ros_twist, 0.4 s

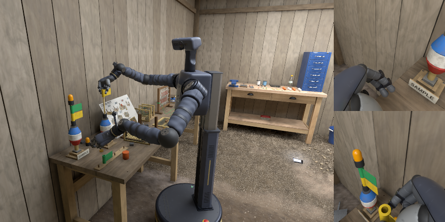R 620 -99 1154, 3 59 -81, 100 -8 -2, 6, tips 15 31 124, 16 59 125, 7 45 63, -10 42 56, -22 41 51. L 618 154 893, 31 -56 -77, -87 -49 0, 41, tips 15 -19 125, 23 -75 126, 6 -75 125, -10 -40 66, -21 -39 59. Base. Camera 376 1264 1428, -14 -95 -29, -99 14 2

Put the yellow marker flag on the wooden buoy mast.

right_twist: {linear: {x: 0.001, y: -0.001, z: -0.015}, angular: {x: 0.00, y: 0.00, z: 0.00}}
right_gripper: {position: 0.000}
right_thumb: {thumb_x: 0.003, thumb_y: 0.001, thumb_z: 0.000}
right_index: {index_x: 0.000, index_y: 0.000, index_z: 0.000}
right_middle: {middle_x: 0.000, middle_y: 0.000, middle_z: 0.000}
right_ring: {ring_x: 0.001, ring_y: 0.003, ring_z: -0.003}
right_little: {little_x: 0.000, little_y: 0.000, little_z: 0.000}
left_twist: {linear: {x: 0.000, y: 0.000, z: 0.000}, angular: {x: 0.00, y: 0.00, z: 0.00}}
left_gripper: {position: 0.041}
left_thumb: {thumb_x: 0.000, thumb_y: 0.000, thumb_z: 0.000}
left_index: {index_x: 0.000, index_y: 0.000, index_z: 0.000}
left_middle: {middle_x: 0.000, middle_y: 0.000, middle_z: 0.000}
left_ring: {ring_x: 0.000, ring_y: 0.000, ring_z: 0.000}
left_little: {little_x: 0.000, little_y: 0.000, little_z: 0.000}
cmd_vel: {linear: {x: 0.000, y: 0.000}, angular: {z: 0.000}}
